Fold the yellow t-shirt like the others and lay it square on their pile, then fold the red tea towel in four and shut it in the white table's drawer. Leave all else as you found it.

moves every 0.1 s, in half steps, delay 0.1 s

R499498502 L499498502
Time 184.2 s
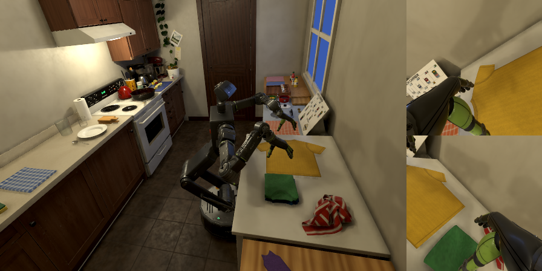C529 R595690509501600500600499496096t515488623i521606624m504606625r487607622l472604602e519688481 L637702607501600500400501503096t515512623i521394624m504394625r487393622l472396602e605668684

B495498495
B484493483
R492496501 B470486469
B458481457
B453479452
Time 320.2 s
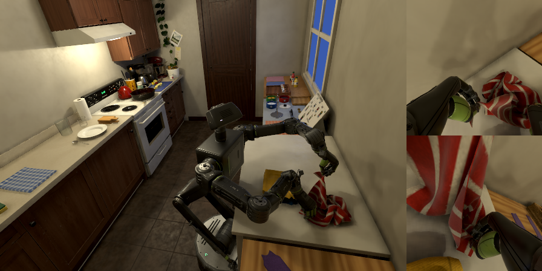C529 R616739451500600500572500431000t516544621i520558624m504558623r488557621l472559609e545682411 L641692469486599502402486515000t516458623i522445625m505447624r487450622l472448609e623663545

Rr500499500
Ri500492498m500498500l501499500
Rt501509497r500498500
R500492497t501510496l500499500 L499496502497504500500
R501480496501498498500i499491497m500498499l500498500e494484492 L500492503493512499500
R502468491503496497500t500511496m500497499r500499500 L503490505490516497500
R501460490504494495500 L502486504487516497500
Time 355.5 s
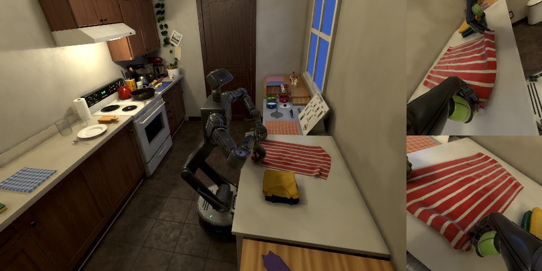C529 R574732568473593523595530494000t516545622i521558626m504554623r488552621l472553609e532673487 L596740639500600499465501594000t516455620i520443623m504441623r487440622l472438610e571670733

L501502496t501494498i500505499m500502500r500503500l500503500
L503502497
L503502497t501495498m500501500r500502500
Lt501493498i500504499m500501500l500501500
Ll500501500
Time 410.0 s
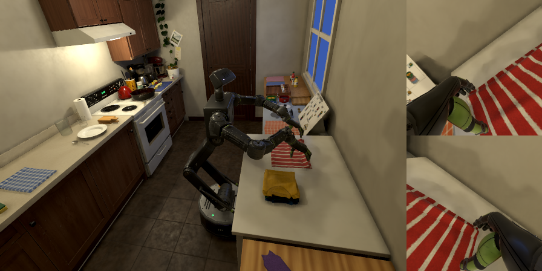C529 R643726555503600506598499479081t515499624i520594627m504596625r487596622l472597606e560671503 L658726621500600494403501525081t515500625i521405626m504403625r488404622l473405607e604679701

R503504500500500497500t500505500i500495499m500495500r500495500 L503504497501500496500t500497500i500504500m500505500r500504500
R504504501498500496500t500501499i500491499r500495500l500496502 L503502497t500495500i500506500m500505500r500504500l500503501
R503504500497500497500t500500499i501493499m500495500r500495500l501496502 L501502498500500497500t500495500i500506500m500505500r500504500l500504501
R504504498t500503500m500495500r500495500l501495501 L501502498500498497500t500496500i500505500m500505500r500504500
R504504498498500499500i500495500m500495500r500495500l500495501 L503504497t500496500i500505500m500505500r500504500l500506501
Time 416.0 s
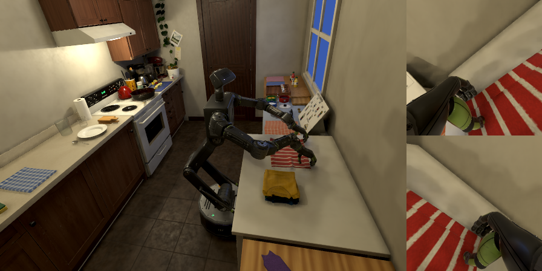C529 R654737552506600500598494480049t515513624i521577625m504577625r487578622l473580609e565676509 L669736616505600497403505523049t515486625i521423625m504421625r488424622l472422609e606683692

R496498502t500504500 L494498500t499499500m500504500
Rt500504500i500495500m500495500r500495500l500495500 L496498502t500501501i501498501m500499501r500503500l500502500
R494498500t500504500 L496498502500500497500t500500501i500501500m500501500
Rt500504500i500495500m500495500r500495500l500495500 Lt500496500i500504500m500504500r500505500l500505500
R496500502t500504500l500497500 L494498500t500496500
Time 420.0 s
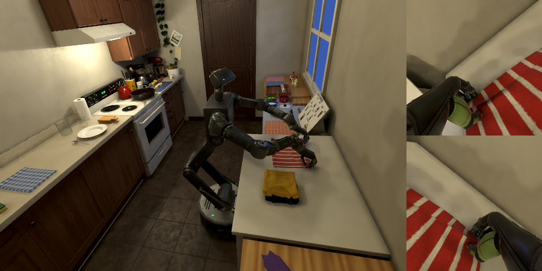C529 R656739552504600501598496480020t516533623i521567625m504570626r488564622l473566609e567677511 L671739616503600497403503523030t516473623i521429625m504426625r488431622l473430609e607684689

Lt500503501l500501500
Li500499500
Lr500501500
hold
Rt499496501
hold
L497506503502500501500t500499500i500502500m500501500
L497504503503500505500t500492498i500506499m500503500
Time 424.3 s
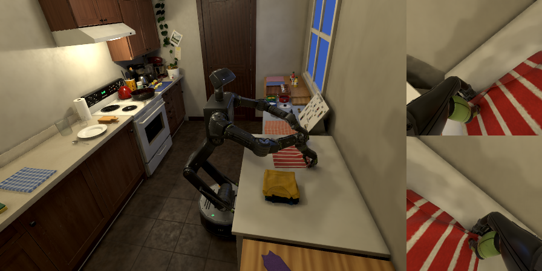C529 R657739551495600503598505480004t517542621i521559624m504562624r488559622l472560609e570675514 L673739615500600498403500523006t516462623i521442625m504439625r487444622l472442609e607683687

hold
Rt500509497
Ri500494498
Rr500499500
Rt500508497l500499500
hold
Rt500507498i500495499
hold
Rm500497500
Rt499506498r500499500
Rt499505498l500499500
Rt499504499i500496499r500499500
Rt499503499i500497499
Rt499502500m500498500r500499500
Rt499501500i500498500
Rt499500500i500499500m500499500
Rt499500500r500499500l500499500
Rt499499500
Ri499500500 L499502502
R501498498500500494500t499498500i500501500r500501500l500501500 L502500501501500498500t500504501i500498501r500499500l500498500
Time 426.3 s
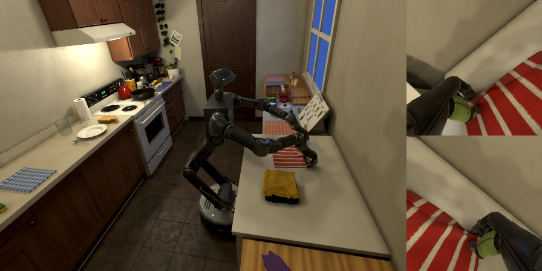C529 R657739551495600503598505480006t516538623i521558625m504560625r488556622l472558609e570675514 L673739615500600498403500523006t516462623i521442625m504439625r487444622l472442609e607683687

R506496500498500490500t499495501i500504501m500502501r500506500l500506500 L506498500500500497500t499506501i500496501m500497501r500495500l500494500
R507496498498500490500t499493501i500505501m500504501r500508500l500507500 L508494499498500496500t499508501i500495501r500492500l500493500
R508494499498500490500t499492501i500506501m500505501r500509500l500508500 L510494498500500494500t499509500i500493500m500496500r500491500l500492500
R513494498499500492500i500504500m500504500l501506500 L514494496t500507500
R517496496500500494500t500495500i500504500m500504500r500505500l501505500 L518496494500500497500t500505500i500495500m500496500r500495500l501495500
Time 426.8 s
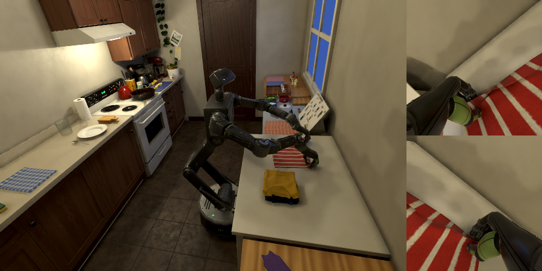C529 R660738551503600501598497480019t515530625i521564626m504564626r488564622l472565609e569676513 L675738615503600498403503524019t515470624i521436625m504436625r487436622l472434609e608683687

R519498493 L520496496i500497500
R521498494t500496500i500503500m500503500r500504500l500504500 L520498496498500499500t500503500i500497500m500497500r500497500l500496500
R521498497498500499500r500502500 L520498496
R520498496i500502500m500502500r500502500 L520498496500500497500i500498500m500498500
R521498494500500497500t500499500 L521498494l500499500
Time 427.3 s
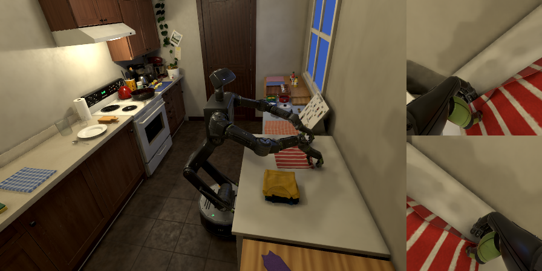C529 R666738549505600500598496480029t515524625i521568626m504568626r487569622l473571609e571676517 L681738613504600497403504524029t515476624i521432625m504432625r487431622l472429609e609683682

R521498494t500499500l500501500 L521498494r500499500
R521500494e516496521 L521500494
R521500494i500501500e516494524 L522500495t500501500i500499500m500499500l500499500e506492474
R521500494 L522500495e506490471
R521500494 L522502495
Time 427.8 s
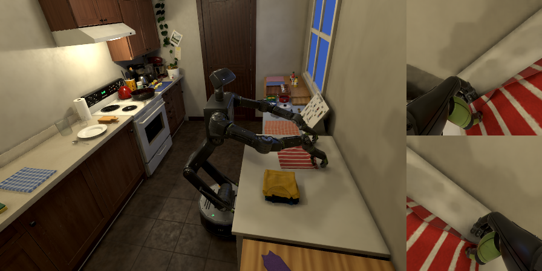C529 R672738548505600501598495480032t515523625i521570626m504569626r487570622l473572609e575675521 L688738612504600498403505523031t515477624i521430625m504430625r487430622l472428609e610682676

R517502496 L515502495
R510502498 L510502498t501499500
R507502498 L507502498
R507502498t500501500 L506504500
Rt500501499 L503504500t501498501
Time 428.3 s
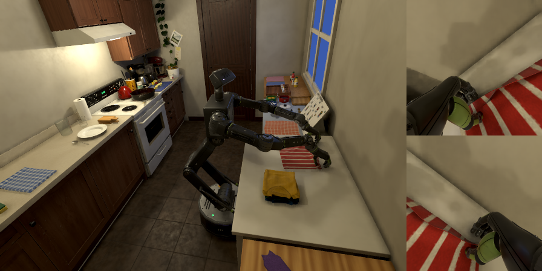C529 R676739547505600501598495480032t515523625i521570626m504569626r487570622l473572609e577675526 L692738611504600498403505523033t515478624i521430625m504430625r487430622l472427609e611681671

hold
Rt501502499
Lt501497500
hold
hold
R493486502498494499500t500500501i500501500m500502500r500502500l500501500 L492492501500506497500t501499499i500499500m500499500r501499500l500499500
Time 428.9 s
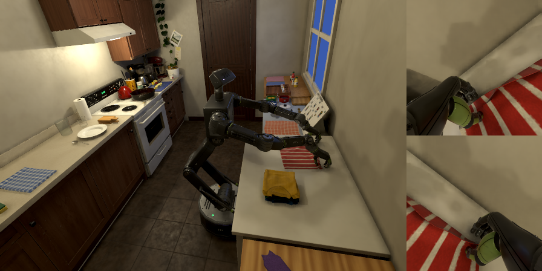C529 R677739547505600501598495480031t515524624i521570626m504569626r487570622l473572609e578676527 L692738611504600498403505523032t515477625i521430625m504430625r487430622l472427609e611680670

R486472504498490499500t500499501i500502500m500503500r500503500l500502500 L487478500500512497500t501500499i500498500m500498500r501498500l500498500
R485464503497488497500t500498501 L484468500500514497500t500502499
R482464506497486497500t500498500l500502500 L482466500501514496500t499503500r500498500l500498500
R478476510498482496500t500498500i500501500 L475476495501516496500m500499500
R473490514501480496500m501501500r500501500l500502500 L471488488498520496500t500502500i500499500r500499500
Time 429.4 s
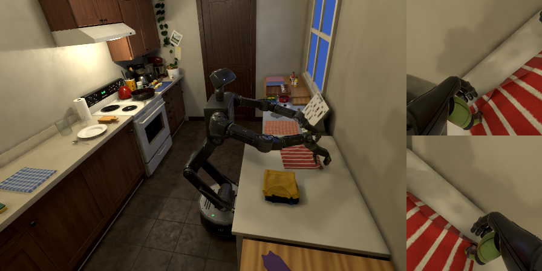C529 R674733547507600499599493489035t515522625i521572626m503572626r487573622l473574609e575673521 L690733610507600498406507533034t515477624i521428625m504428625r488428622l472426609e611679676

R470498514501480496500l500501500 L468496486497522495500
R470498514500480494500t500499500i500501500l500501500 L468496486497522495500t500502500i500499500m500499500r500499500l500499500
R470498514501478493500t500499500 L468496488497522495500t500501500
R470496514502478494500t500498500i500501500m500501500r500501500l500501500 L466496487495522496500t500501500i500499500m500499500r500498500l500499500
R471496512501480496500e480496477 L466496487497522497500
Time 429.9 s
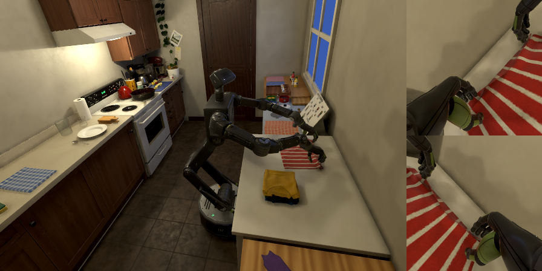C529 R667732551512599501599488508037t515521624i521573626m504573626r487574622l472576609e569674512 L682731607511599494415512550038t515480624i521427625m504427625r488426622l472424609e609681683

R474500512501482496500t500499500e486496483 L471498488497520497500
R482512509501488496500 L482512493497512497500
R492526503 L493526496e498508496
R499528502 L497528500
R499524502 L497522500
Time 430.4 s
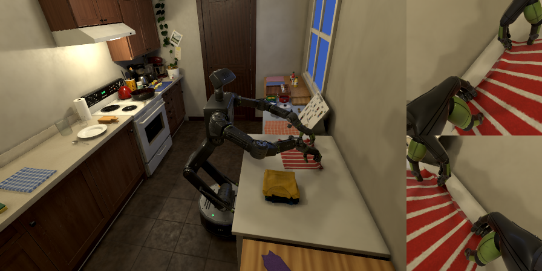C529 R662734553516599503596484521039t515520624i521574626m504574626r487574622l472576609e565675508 L677734604512599490423516561039t515480624i521426625m504426625r488425622l472424609e608682686

R497514500 L497516500
R497510500t500497500i500503500m500503500r500503500l500503500 L497510500t500503500i500497500m500497500r500498500l500497500
R500508500499500502500 L500508500502500501500
R503508503499500504500t500493500i500505499m500505499r500505500l500505500 L503508497503500503500t500507501i500495500m500495500r500496500l500495500
R506508502499500504500t500492500 L505506497503500503500t501508501
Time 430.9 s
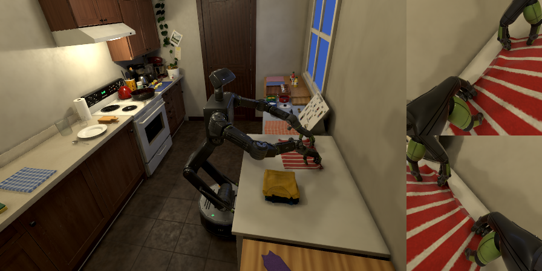C529 R662738553516599503596484521041t515520624i521576626m504576626r487576622l472578609e565677510 L677738604512599491423515561041t514480624i521424625m504424625r488424622l472422609e608684685

R506508502499500504500t501491500i500505500m500504500r500504500l500504500 L505508497502500504500t501510501i500495500m500495500r500495500l500495500
R504508501499500504500t501491500m500503500r500503500l500503500 L504508498502500504500t501509500
R504506501499500504500t501489500i500505500m500505500r500505500l500505500 L501508498503500503500t501510500i500495500m500495500r500494500l501495500
R504506501t501489500 L503508500503500503500t502510500
R503506503500500503500t502488500i500505500m500507500r500507500l500504500 L503508500503500503500t502512500i500495500m500495500r500495500l500496500
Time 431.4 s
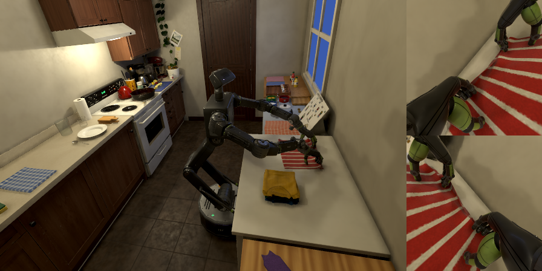C529 R664738554511599503597488521054t514512624i521582625m504580625r487581622l472584609e568676512 L678738602509599493422512562055t514488624i521418625m504418625r488418622l472415609e609682681

R503506503499500504500t502488500m499508500r500508500l501501500 L501508498t502511499l500498500
R504506501t502487500i500505500m499511501r500510499l500504499 L501508498503500503500t502512499i500495500m500495500r500495500l500497499
R503508500499500504500t502487500i500506500m499512501l500504499 L503508500l500497499
R502508501t501486499i500506500m500512501r500504500l500503499 L503508497502500501500t501510499i500495500m500495500r500495500l500495498
R502506501500500503500i500505500m500504500l500503499 L501506498502500501500
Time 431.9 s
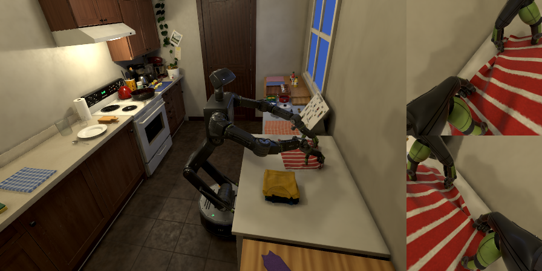C529 R666738554508600502597492522073t516501624i521588625m504591625r488591621l472591609e570675515 L680738601506600495422508562074t516500624i521411626m504411625r488411622l473412609e610682678

R502506501499502502500t500491499i500507500r500503501l500504498 L501506498t500507500i500495500m500495500r500495500l500494498
R502506501499502502500t500493499i500509500r500502500l500504499 L503506500502500501500i500497500
R503506503499500502500t500493498i500512499m500501500r500504500l500504498 L503506500t500505500i500496500m500495500r500495499l499494498
R504506501i499511499l500503499 L503506500t500503500i500497500
R504506501499500502500t500494499i499512498m500504500r500504500l500504498 L503506500500500500500t500504499i500495500m500495500r500496500l500497498
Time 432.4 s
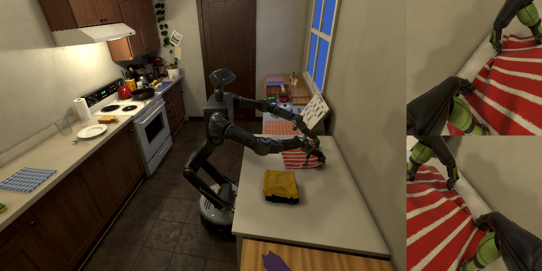C529 R668739554506600501597494521087t516492624i521593626m504596625r488595622l472596607e572675517 L681738600504600497422506563087t516508624i521405626m504405625r488405622l472404607e610681674

R504506501i499511498r500503500l500502499 L503506500502500501500t499502500i500497500m500497500r500497500
R503506500499500504500t499496499i500511497m501505500r500504500l500503499 L503506500t499503499i500496500m500496500r500496500l500495498
R502506501m501503500r500503500 L503506500500500500500t499501500m500497500r500497500
R503504503t499498499i501499500m500504500r500505500l499506497 L503506500500500500500t499502499i500496499m500495500r500495500l499494497
R503502503t499500500i500496502 L503504500t499500500m500495500
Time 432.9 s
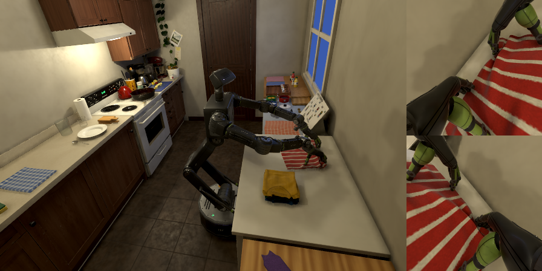C529 R669739555504600501598496522096t516485622i521608623m504602625r487601622l472600605e574675520 L682739599503600498422504563096t516513623i521399626m504400625r488399621l473402605e611681671

R504502501500500500500t499500500i500498501m500504500r500505500l500503498 L501506498502500501500t499501500i500496499m500492500r500496500l499495497
R504502501499500502500t499501500l500502499 L501506498t499500500m500493500r500497500
R504502501t500503501 L501506498m500494500
Rt500504501 Lt500499500m500495499
Rt500504501
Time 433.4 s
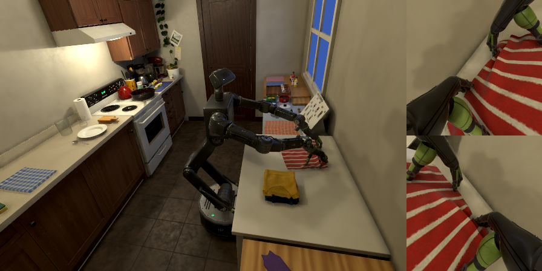C529 R671740555503600500598497522096t515484621i521606624m504605625r487607622l472603603e575676522 L683739598503600498422503563096t515514622i521394624m504394625r487393622l472399604e611681669

Rt501506501m500502500 L499506502
Rt501506501 Lt500498501m500498500
Rt501506501 Lm500499500
Rt501506502
Rt501503501 Lt500497501m500500501
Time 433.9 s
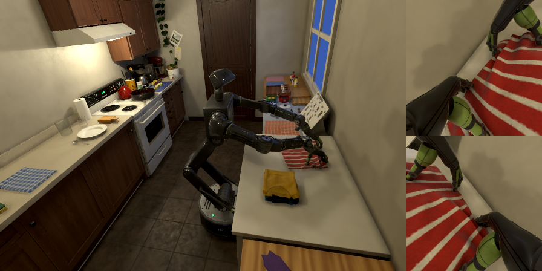C529 R671740555503600500598497522096t515489622i521606624m504607625r487607622l472604602e575676522 L683739598503600498422503563096t515514622i521394624m504391625r487393622l472399604e611681668

hold
Rm500499500 Lm500501500
Lt500497501
hold
Lt501496501m500501500
hold
Lm499502501
hold
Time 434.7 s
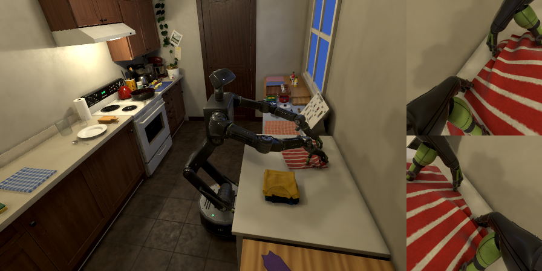C529 R671740555502600500598498522096t515489623i521606624m504607625r487607622l472604602e575676522 L684739598502600498422503563096t515513623i521394624m504392625r487393622l472398604e611681668

hold
Lm500502501
Lm500503501
Lt501496501
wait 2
R496486502502498501500t501504501i500499501m500499500r500498500l500499500 L496488505502502501500t501494501i500501500m500504500r500502500l500498499
R494466500500494503500t501505501i500498501m500497500r500497500l500498501 L493472505502504504500t501492502i500502501m500506500r500503500l500499500
R493454499499494502500t500502501i500498501 L495458503502506504500t500496502m500504500
R486452501499492502500t499500501i500497501m500496500r500496500l501496502e496474486 L492456506503510503500t499499501i500504501m500503500r500504500l500502501
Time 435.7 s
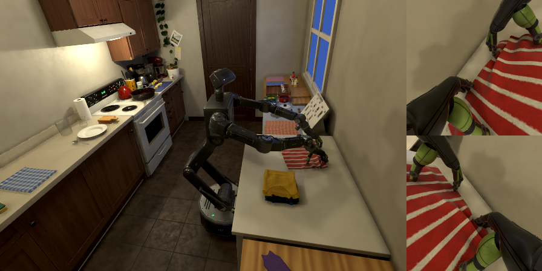C529 R671737555501600500597499524096t516493623i521604625m504606625r487605622l472603603e575674522 L683737599501600499423501564096t516507624i521395624m504397626r488395622l472397603e611679669

R467458508502484501500l501497502e486478473 L485458511502518501500t499502500i500503501m500501500
R447464516502474501500t499502501i500496500m500495500r500496500l500499501e476484461 L477466517500526500500t499499500i500505501m500503500r500504500
R438470518500470500500i500497500r500497500 L473470519500530500500t500495501i500502501m500501500r500503500l500502501
R438470518500470500500t500505500i500499500m500495500r500495500l500497501 L473470519500532500500t500496500i500504500m500504500r500504500l500500501
R436472519500470500500 L473468519499532502500m500504500r500504500
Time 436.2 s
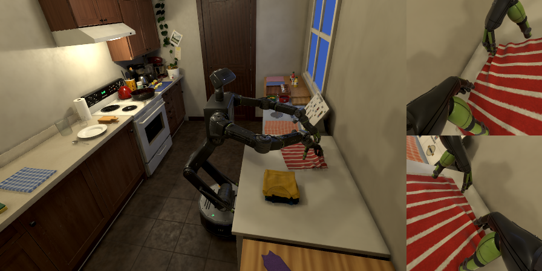C529 R661727557501600500591500540089t515494625i521597627m504599625r487600622l472601604e570669512 L679727602500600501436500577089t515505625i521401626m504400626r488400622l472399604e612676676

R436470519502470501500t500503500i501498498m500495500r500495500 L473470522499530502500t500499499m500504500r500505500l500505502
R436470519502470501500i501499499m499500500r500498500l500498501 L473470519500530500500t500498499i500502499m500504499l500504502
R442472519502472501500t500505501i500504499m500498500r500498500l500498501 L476472519500530500500i500503500m500503500l500504502e500488516
R464482511499482502500t500502500i500504499m500498500r500499500 L485480511500518500500t500495501
R486492504t500503500i500499499m500498500l500499501 L493492505t500499500
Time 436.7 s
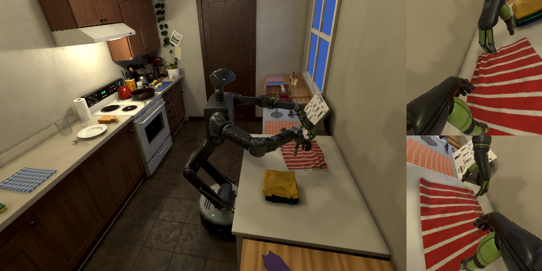C529 R644719562501600500577499564082t515499625i521595626m504596625r488595622l472596606e562667503 L673719607500600500461500592080t515501624i521405625m504406625r488406622l472405607e611674683

R499498502502498501500t500510501i500492500m500497500 L497500500499500502500i500501500
Rt500500499i500499499m500499500
Rt500502500i499500500m500498500 L497498500500500500500
R498498499500502500500t500494499i500501500m500501500
R511504493500514500500i500499500
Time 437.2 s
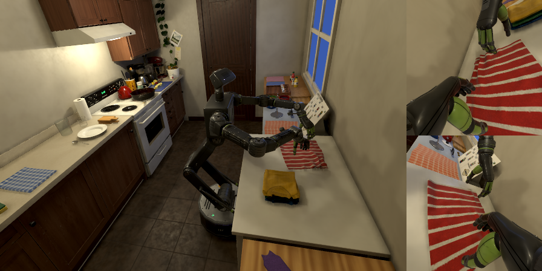C529 R643719562500600500575500566074t515504625i521594625m504592625r488594622l472595607e561667503 L672719607500600500464500593077t515499624i521407626m504407625r488406622l472405607e611673683

R526512485499526502500t500497500m500501500r500499500l500499500
R534514482499532502500t500499500e518494516
R536512483498532499500
R534512482498532499500
R533514483500532500500t500499500
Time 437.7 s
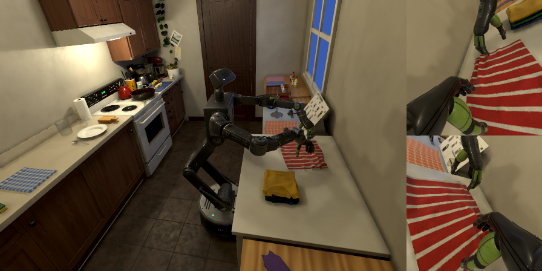C529 R650722558499600500588501548078t515500625i521593626m504593625r488593622l472594607e564666505 L672719607500600500463500593078t515500624i521407626m504407625r488406622l472405607e611673683

R534512482500532500500t500504500i500498500m500499500
R534512482498530499500t500499500i500501500m499500500
R532514480498530499500t500504500i500498500m500499500
R533514483500532500500t500499500i500501500r500499500
R533512483500532500500t500504500i500497500m500499500
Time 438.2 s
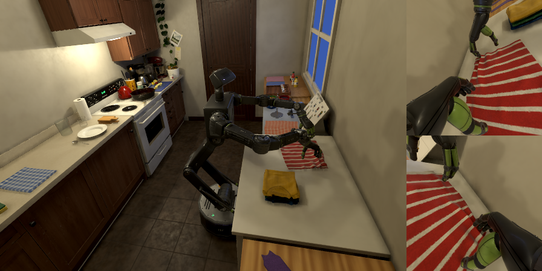C529 R660726553499600500598501521077t515501625i521593626m504593625r488593622l472594607e569668510 L672719607500600500463500593078t515500624i521407626m504407625r488406622l472405607e611673683

R534512482497532500500t500499500i501500500
R532514480497532500500i501500500
R530516483498528499500i500501500
R516524490500518500500
R504532498
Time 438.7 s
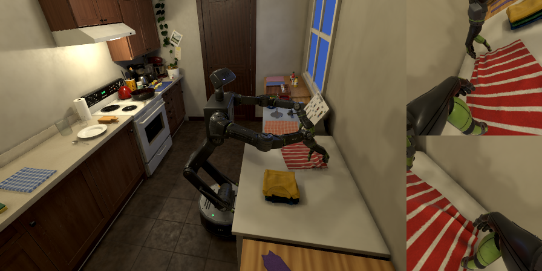C529 R670731548498600500600502491075t515502625i522592626m504592625r488593622l472594607e575670519 L672719607500600500463500593078t515500624i521407626m504407625r488406622l472405607e611673683

R498532499
R497526500
R497520500
R497516500e503504508
R497510500
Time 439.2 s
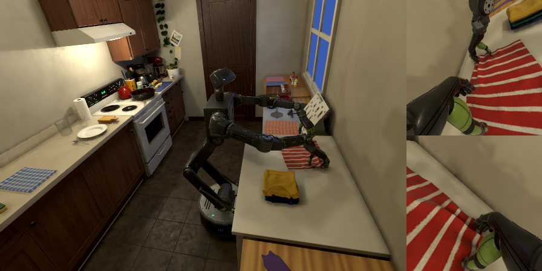C529 R670739548498600500599502488075t515502625i521592626m504592625r488593622l472594607e576674522 L672719607500600500464500593078t515500624i521407626m504407625r488406622l472405607e611673683

R496510499t500498500i500502500m501503501r500502500l500501500
R497508500
R498508499t500496500i500504500m501506501r500504500l500502499
R500508500500500500500m500508501
R500508500t500496500i500504500m500510501r500504500l500503499
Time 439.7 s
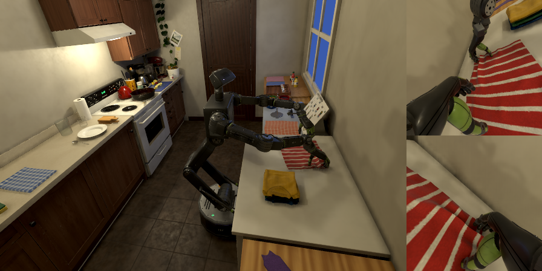C529 R671739548500600500599500488078t515499625i521594626m504591625r488595622l472596607e576674523 L672719607500600500463500593078t515500624i521407626m504407625r488406622l472405607e611673683

R498508499m500510501
R498508499t501496500i500504500m500510500r500504500l500503499
R500508500t501496500
Rt501495499i500504500m500507500r500504500l500503498
R497508500t501496499i500502500m500504500
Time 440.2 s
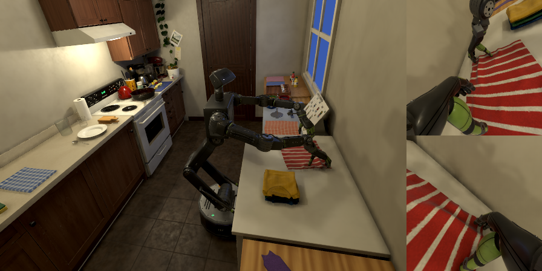C529 R673739548501600500599499488094t515493625i521600626m504604625r488600622l472600605e577674524 L672719607500600500463500593078t515500624i521407626m504407625r488406622l472405607e611673683

R498508499t501495498i500503499m500504500r500504500l500503498
R500508500
R500508500t500495498i500504499m500503500r500504500l499506497
R498508499
R498508499500500503500t499500500i500506498
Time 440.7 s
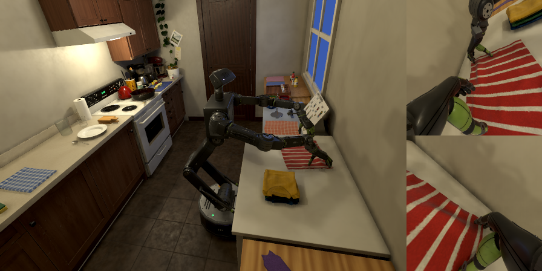C529 R674739548501600500599499488096t516487622i521601626m504609625r487605622l472600605e577674525 L672719607500600500463500593078t515500624i521407626m504407625r488406622l472405607e611673683

Ri500505498m500500501
R496506499500500503500t500502501m500498501
Rt500502501i500501500
Rm500496501
Ri501500500
